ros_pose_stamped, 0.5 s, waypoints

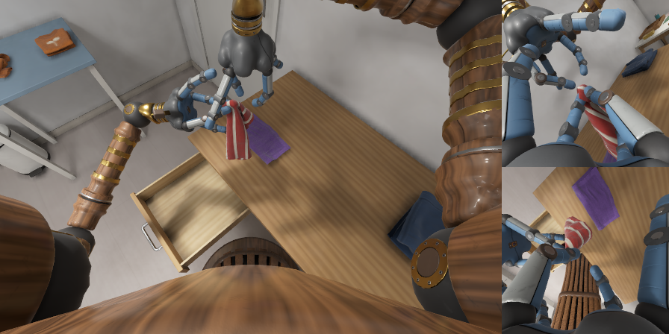R 538 10 1158, -1 0 -100, -64 -77 0, 35, tips 0 -27 179, 143 0 160, 0 27 179, -145 0 158. L 533 79 1119, -4 -98 17, -100 4 0, 0, tips 0 10 182, 115 0 177, 0 -9 184, -115 0 177. Base. Head 0 63. Camera 100 2 1592, 45 0 -89, 0 -100 0
right_pose: {position: {x: 0.5376, y: 0.0101, z: 1.1584}, orientation: {x: 0.941, y: -0.339, z: -0.005, w: 0.001}}
right_gripper: {position: 0.0346}
right_thumb: {thumb_x: 0.0000, thumb_y: -0.0271, thumb_z: 0.1787}
right_index: {index_x: 0.1431, index_y: 0.0000, index_z: 0.1602}
right_middle: {middle_x: 0.0001, middle_y: 0.0271, middle_z: 0.1790}
right_ring: {ring_x: -0.1455, ring_y: 0.0002, ring_z: 0.1581}
left_pose: {position: {x: 0.5334, y: 0.0787, z: 1.1188}, orientation: {x: 0.444, y: -0.465, z: 0.530, w: 0.553}}
left_gripper: {position: 0.0000}
left_thumb: {thumb_x: 0.0000, thumb_y: 0.0096, thumb_z: 0.1821}
left_index: {index_x: 0.1152, index_y: -0.0002, index_z: 0.1769}
left_middle: {middle_x: 0.0002, middle_y: -0.0094, middle_z: 0.1835}
left_ring: {ring_x: -0.1153, ring_y: -0.0001, ring_z: 0.1769}
base: {forward: 0.0000, left: 0.0000, turn_left: 0.000}
head: {pan: 0.002, tilt: 1.100}

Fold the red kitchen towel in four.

right_pose: {position: {x: 0.5339, y: -0.0356, z: 1.1818}, orientation: {x: 0.940, y: -0.341, z: -0.005, w: -0.002}}
right_gripper: {position: 0.0401}
right_thumb: {thumb_x: 0.0000, thumb_y: -0.0301, thumb_z: 0.1787}
right_index: {index_x: 0.1468, index_y: 0.0000, index_z: 0.1566}
right_middle: {middle_x: 0.0001, middle_y: 0.0301, middle_z: 0.1790}
right_ring: {ring_x: -0.1458, ring_y: 0.0002, ring_z: 0.1578}
left_pose: {position: {x: 0.5346, y: 0.1105, z: 1.1144}, orientation: {x: 0.458, y: -0.511, z: 0.496, w: 0.531}}
left_thumb: {thumb_x: 0.0000, thumb_y: -0.0336, thumb_z: 0.1494}
left_index: {index_x: 0.1153, index_y: -0.0002, index_z: 0.1768}
left_middle: {middle_x: 0.0001, middle_y: 0.0511, middle_z: 0.1311}
left_ring: {ring_x: -0.1159, ring_y: -0.0001, ring_z: 0.1769}
head: {pan: 0.004, tilt: 1.099}
